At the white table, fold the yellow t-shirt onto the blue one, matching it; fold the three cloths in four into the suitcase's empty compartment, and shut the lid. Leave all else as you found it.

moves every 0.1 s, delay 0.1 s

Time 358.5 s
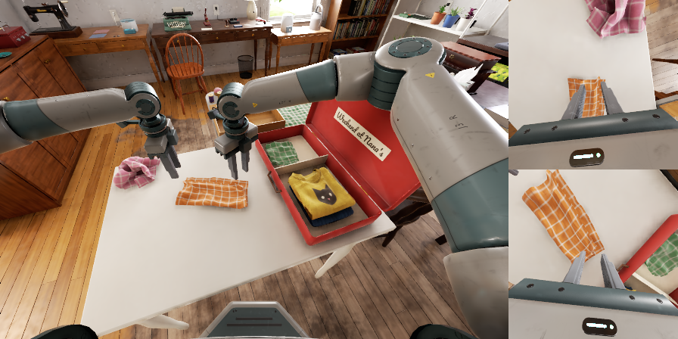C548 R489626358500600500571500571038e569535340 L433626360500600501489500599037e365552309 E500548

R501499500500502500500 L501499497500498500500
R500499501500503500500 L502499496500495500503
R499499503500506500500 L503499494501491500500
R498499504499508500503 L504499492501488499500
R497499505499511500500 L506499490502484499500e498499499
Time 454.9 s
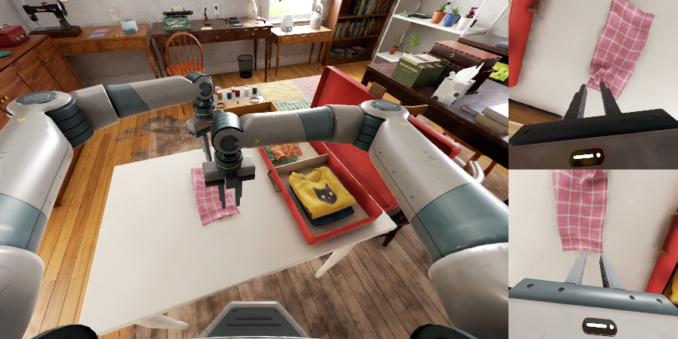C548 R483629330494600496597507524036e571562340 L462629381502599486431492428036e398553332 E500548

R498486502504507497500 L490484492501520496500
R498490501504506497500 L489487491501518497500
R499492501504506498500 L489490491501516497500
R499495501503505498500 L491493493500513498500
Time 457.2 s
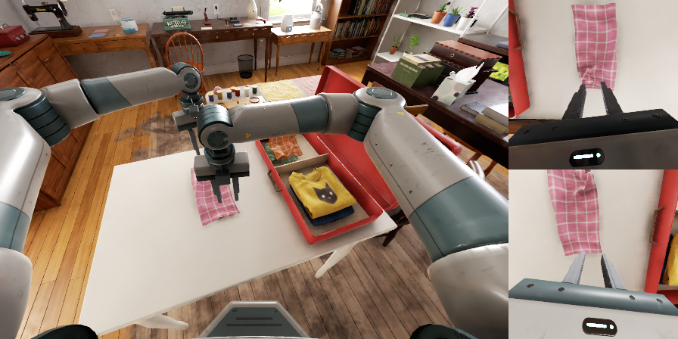C548 R482624331499600503599501513039e566557341 L456623378504599487411498454036e391552329 E500548

R504499501500509501500 L493499496501512497500
R505499501500511501500 L490499495501515496500
R505499502501513502503 L488499495501518496500
R505499502501514502500 L488499495502519496500
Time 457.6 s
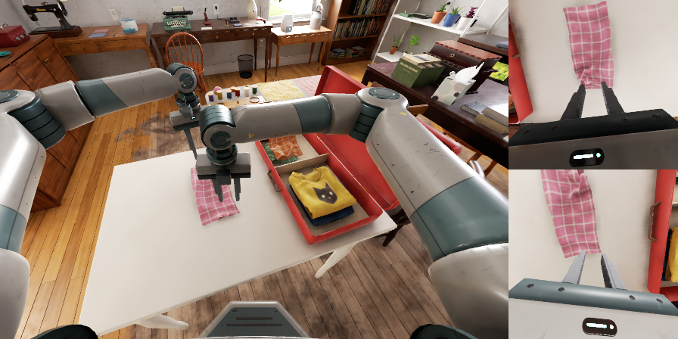C548 R483624332498600504600502503039e568557341 L453623377506599487406501466039e387553327 E500548

R505499503501515502500 L488499495502520496503
R505499503501515502500 L488499495502520495500
R504500504501515502500 L489499495501520495500
R504500504500515502500 L489499494501520496500e491502494
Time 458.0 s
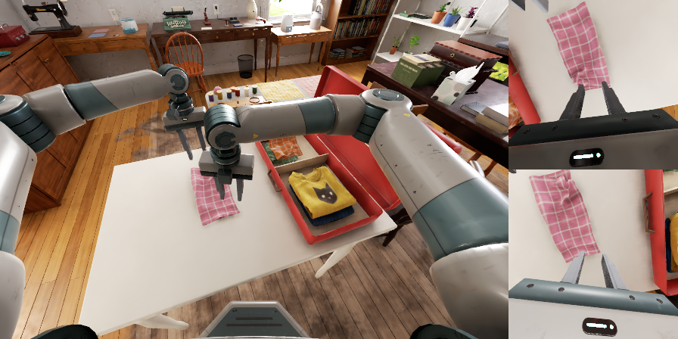C548 R484624333497600505599504487042e570558341 L449623376508599487401507487042e383554324 E500548

R503500504500515501500 L489499494502520496500e492500495
R503499506500516501503 L490499492503520497500
R502499508499516501500 L489499490504520497500
R501499511499516501500 L490500487504520497503
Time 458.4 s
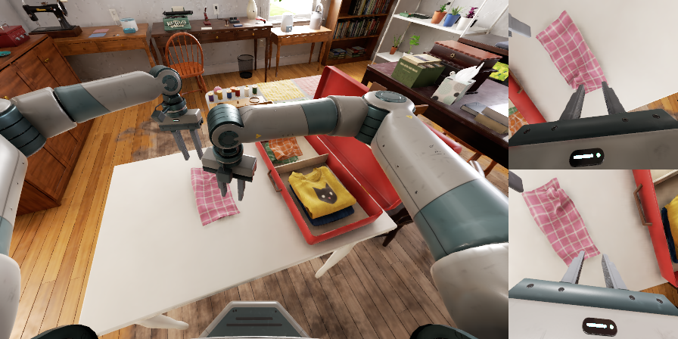C548 R485624335496600506595505471045e571559340 L446623374510599488401511510042e379554321 E500548

R500500513499516501500 L491500485504520497504
R500500514499517501500 L492500483504520498500
R499501515499517502500 L494501482505520498500
R498501516499517502503 L496501481505520498500
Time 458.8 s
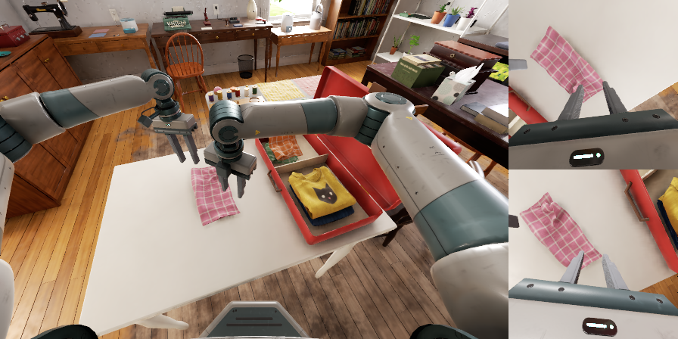C548 R485625339496600505590506456045e572560340 L443624370510599489405513529046e375555318 E500548

R497501516499516502504 L498501481504520497500
R496501516498516501500 L500501481504520498500
R495501516498516501500 L503502481504520498503
R494502516497517501500 L506503480505519499500
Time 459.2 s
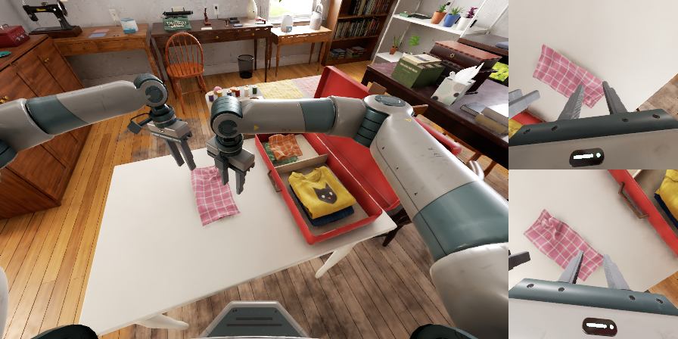C548 R484625344495600504580506441049e572561340 L442624365511599492414513549046e370556314 E500548

R493502516497517502500 L508503479506519500500e495501495
R491503517497516502500 L510504477506519501500e494500495
R489504517496516502503e490504500 L511505476507520501500e496500497
R488506516496516502500 L511506477507520501500
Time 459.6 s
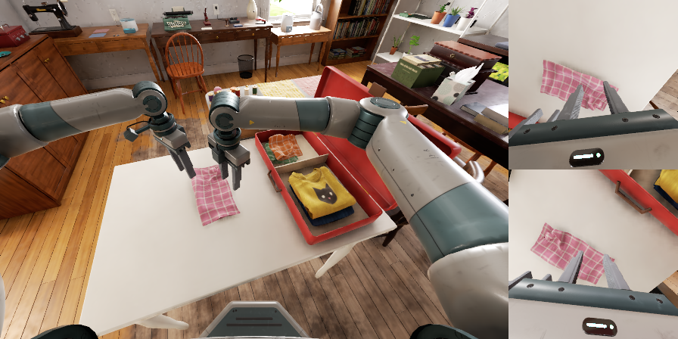C548 R481626350494600501566504425049e569563341 L444626358510599497428509569049e367556311 E500548

R488506515496517502500 L511507479506520501503
R488509512497517501500 L511510482505519501500
R488512509498516501500 L512513485504519501500
R488516507498515501500 L512515489504518501500
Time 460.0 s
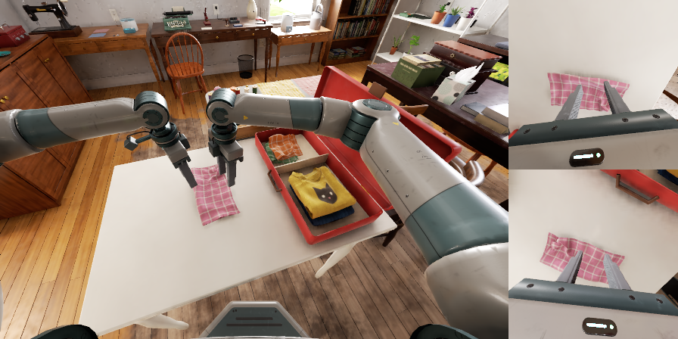C548 R477628355493600498554502416052e566564341 L447628352509600501443504582052e367557311 E500548

R489518504499514500500 L512517492503517501500
R490517503499511500500 L510516495502514500500
R492513501500508500500 L508514497501511500500
R496508500500505500500
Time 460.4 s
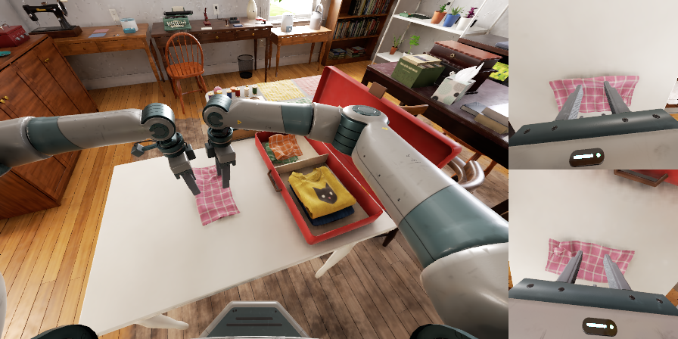C548 R473634357492600497539500408052e561568340 L451634349508600503461500592052e368560312 E500548

hold
R500501499 L502501499
hold
hold
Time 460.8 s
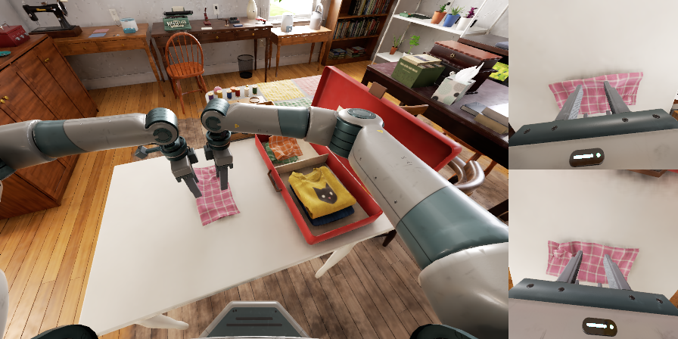C548 R472636357492600497536500407052e560569340 L451636349508600503464500593052e369561312 E500548

hold
R501501499 L501501499
R501503499 L501503499
R501506499 L501506499
R501509500 L501509499
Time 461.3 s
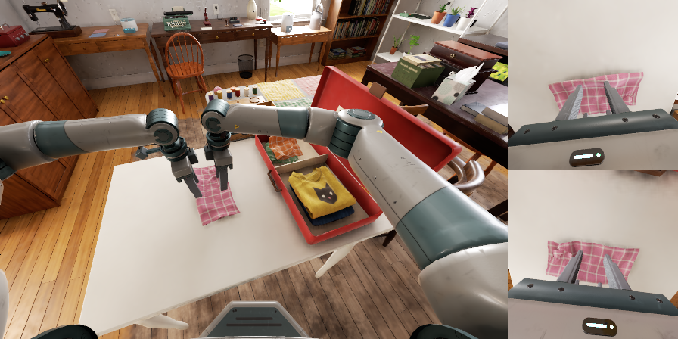C548 R472636357492600497536500407052e560569340 L451636349509600503464500593052e369561312 E500548

R501512499500501500500 L502512500
R502514499 L502514500500501500500
R502514499 L502514500
R502513499 L501513499
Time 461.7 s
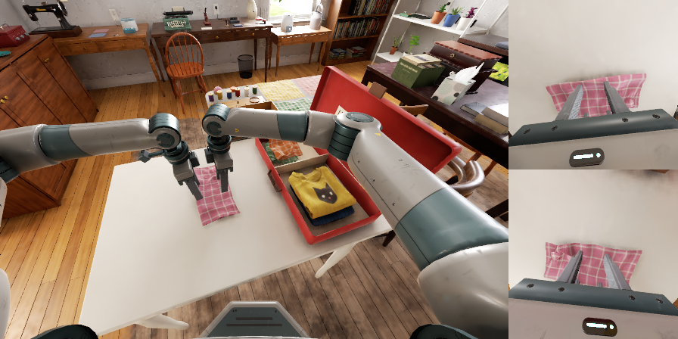C548 R472640357492600497535500406052e560571339 L452640349509600503465500593052e369563312 E500548

R502510499 L501510499
R501507499 L501507499501500500497
R501504499
hold
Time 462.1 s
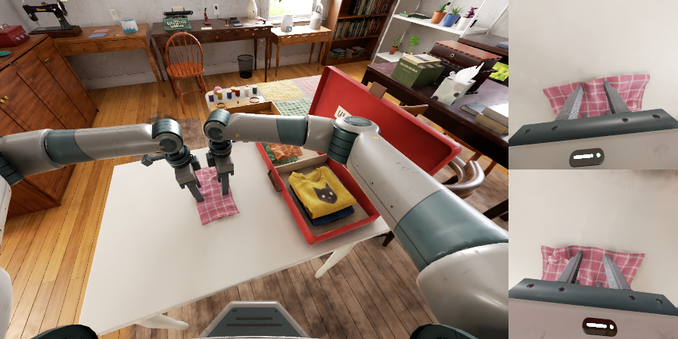C548 R473644357492600497535500406052e560573339 L452644349509600503465500594051e370565312 E500548

hold
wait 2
L501501499
L501501499500500500503
hold
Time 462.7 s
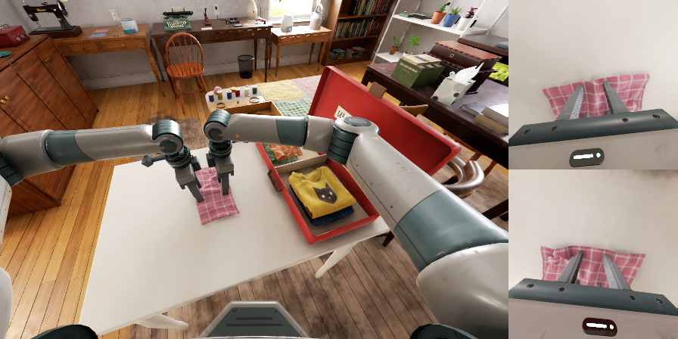C548 R472644357492600497535500406052e560574339 L452644350509600503465500594049e370566313 E500548

hold
L501501498
R501501498500500501493 L501501498500500501493
L501501497
R502501497500500500490 L501501497500500500494
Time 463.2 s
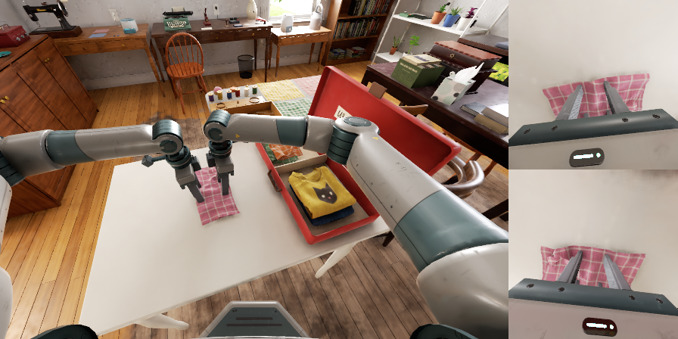C548 R472644357492600497535500406050e560574339 L452644350509600503465500594046e370566313 E500548

L501501497
R502501497500500500493 L501501497500500500494
hold
R502501497500500501495 L502501497500500500494
